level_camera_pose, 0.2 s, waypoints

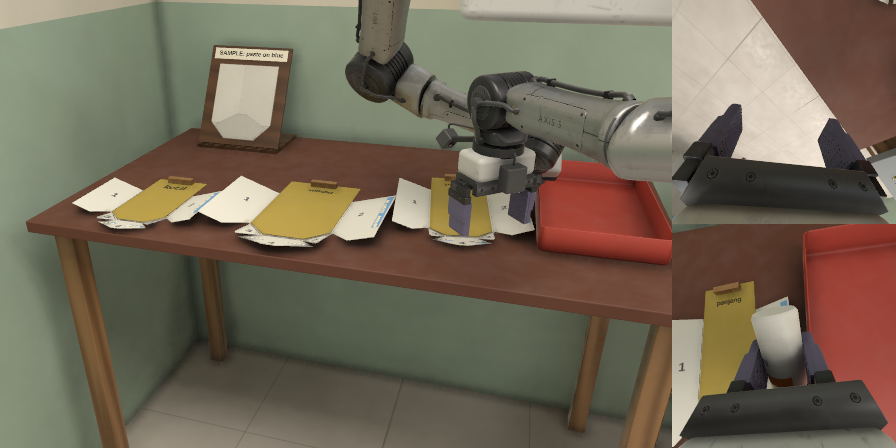R 370 430 1118, 12 64 76, 99 0 -16, 41. L 223 373 801, 0 100 1, 92 0 39, 94. Base. Camera 516, 0 43 90, 100 0 0
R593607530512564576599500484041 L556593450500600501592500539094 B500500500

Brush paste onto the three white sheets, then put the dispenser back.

R593610532512564575599500484036
